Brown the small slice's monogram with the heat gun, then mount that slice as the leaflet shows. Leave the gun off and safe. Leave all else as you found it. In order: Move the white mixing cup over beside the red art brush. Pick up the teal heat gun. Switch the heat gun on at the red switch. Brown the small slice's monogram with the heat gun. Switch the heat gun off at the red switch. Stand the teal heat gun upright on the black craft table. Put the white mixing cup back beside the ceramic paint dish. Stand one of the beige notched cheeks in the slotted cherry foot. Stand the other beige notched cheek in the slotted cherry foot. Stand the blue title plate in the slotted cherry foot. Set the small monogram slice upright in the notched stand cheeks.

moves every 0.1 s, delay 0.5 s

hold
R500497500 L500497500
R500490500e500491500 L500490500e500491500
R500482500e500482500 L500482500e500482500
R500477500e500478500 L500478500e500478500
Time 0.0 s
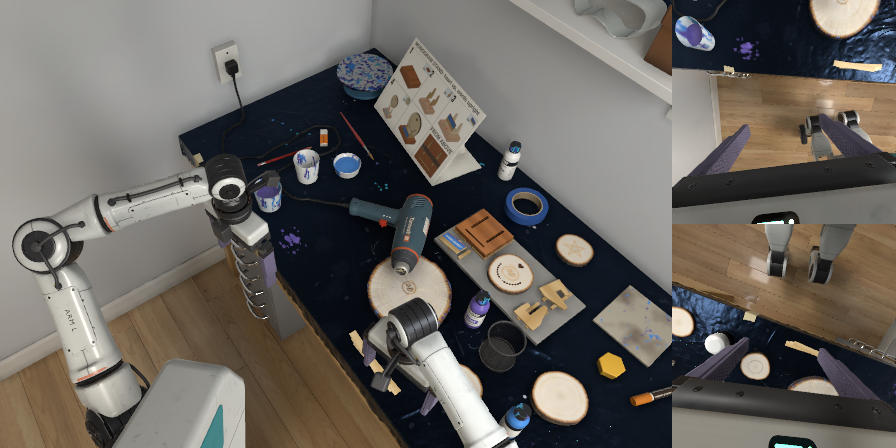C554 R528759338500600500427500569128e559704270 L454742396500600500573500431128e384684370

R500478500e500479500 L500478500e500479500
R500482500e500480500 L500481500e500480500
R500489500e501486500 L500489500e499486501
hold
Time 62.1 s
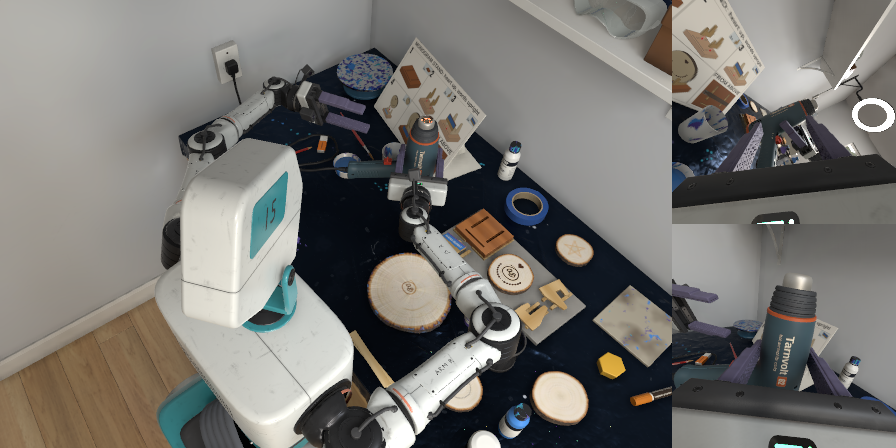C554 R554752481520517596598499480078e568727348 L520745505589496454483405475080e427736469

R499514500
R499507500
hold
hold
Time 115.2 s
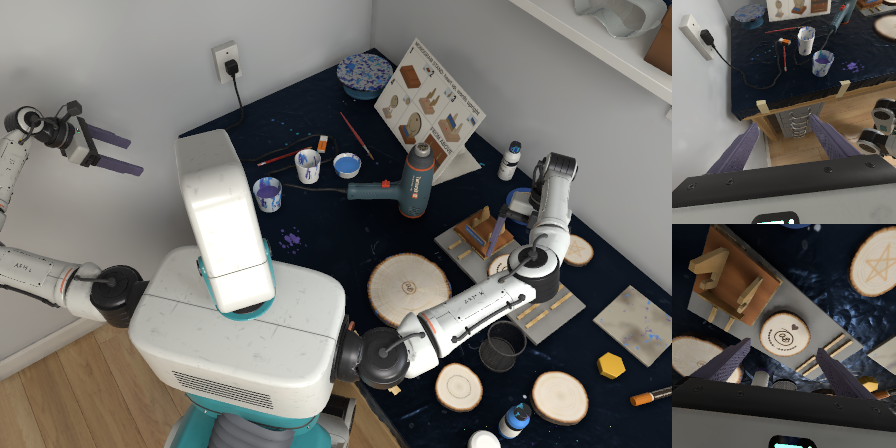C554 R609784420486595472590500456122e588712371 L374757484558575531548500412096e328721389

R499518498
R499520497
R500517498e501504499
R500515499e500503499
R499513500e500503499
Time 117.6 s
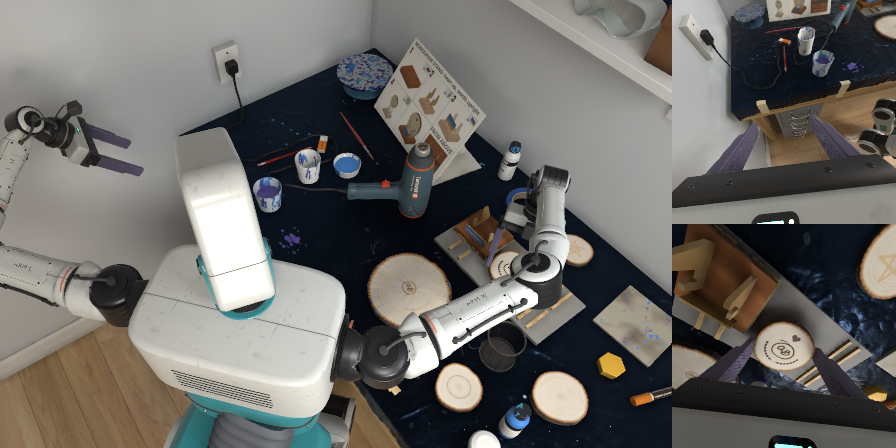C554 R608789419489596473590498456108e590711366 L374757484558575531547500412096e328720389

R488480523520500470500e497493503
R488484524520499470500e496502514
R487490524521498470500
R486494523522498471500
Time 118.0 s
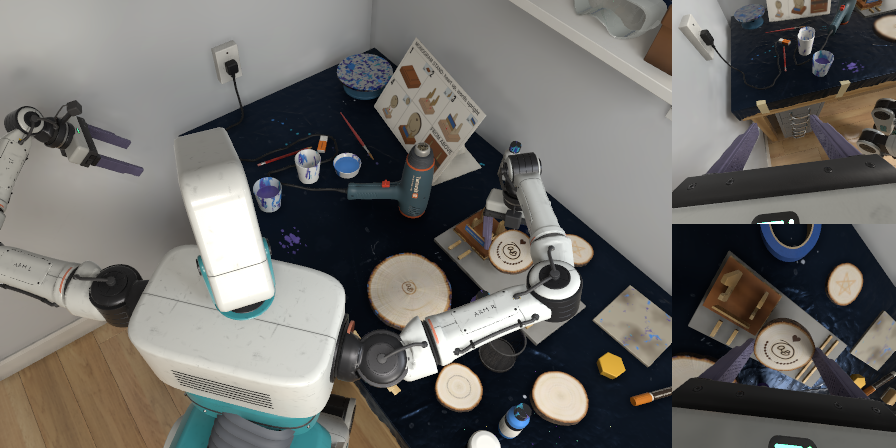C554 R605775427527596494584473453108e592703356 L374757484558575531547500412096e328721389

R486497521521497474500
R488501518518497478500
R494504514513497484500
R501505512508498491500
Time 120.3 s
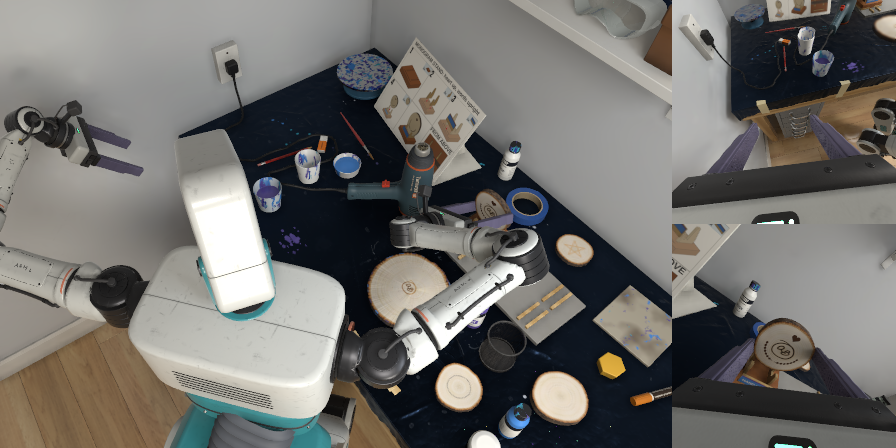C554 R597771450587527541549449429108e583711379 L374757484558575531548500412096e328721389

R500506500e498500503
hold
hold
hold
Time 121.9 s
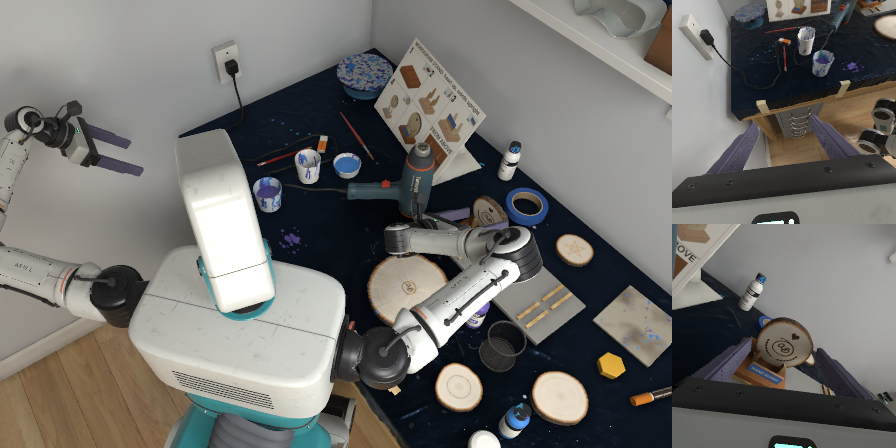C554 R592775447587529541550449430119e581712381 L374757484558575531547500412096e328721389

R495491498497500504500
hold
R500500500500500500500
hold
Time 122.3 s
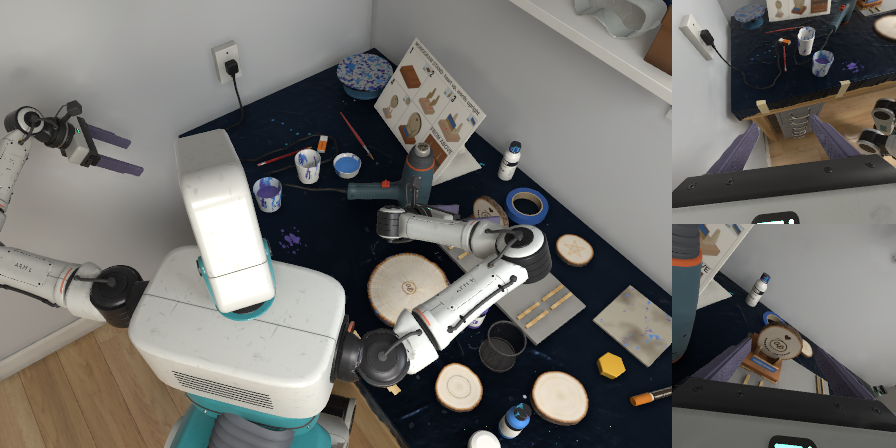C554 R584764444581546536557450435119e583704376 L374757484558575531547500412096e328721389

R500500500
hold
hold
hold
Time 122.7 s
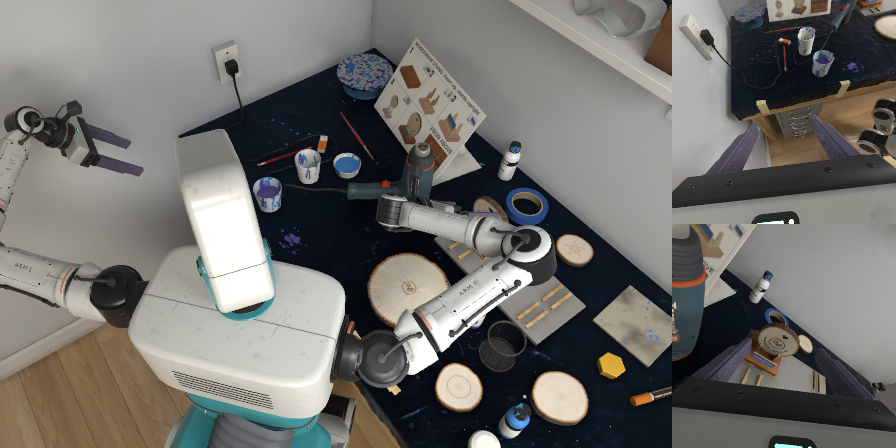C554 R583762443579550535559450437119e584703374 L374757484558575531548500412096e328721389

hold
hold
hold
hold
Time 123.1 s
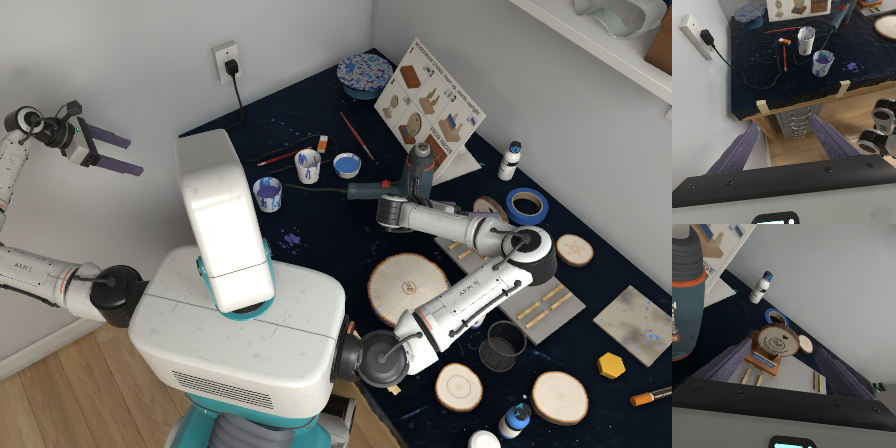C554 R583762443579550536559450437119e584703374 L374757484558575531547500412096e328721389

hold
hold
hold
hold
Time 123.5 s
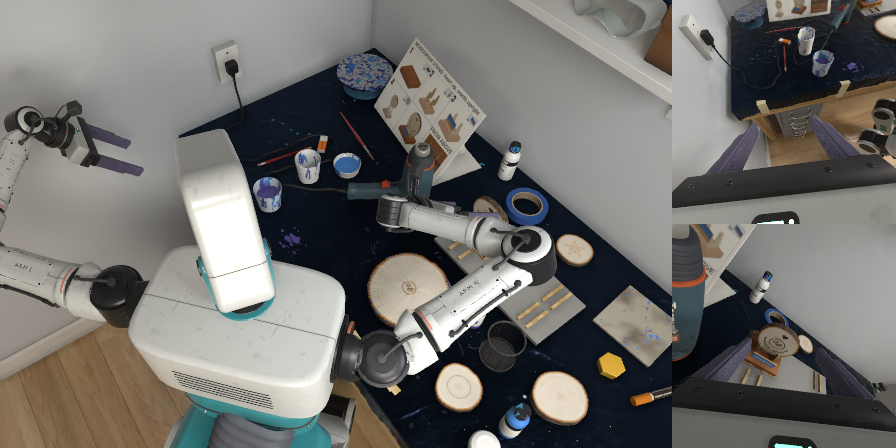C554 R583762443579550536559450437119e584703374 L374757484558575531547500412096e328721389

hold
hold
hold
hold
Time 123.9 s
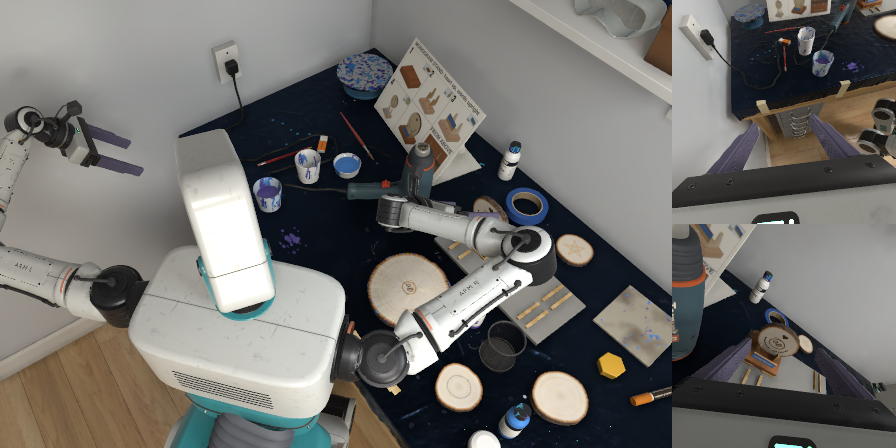C554 R583762443579550536559450437119e584703374 L374757484558575531547500412096e328721389

done
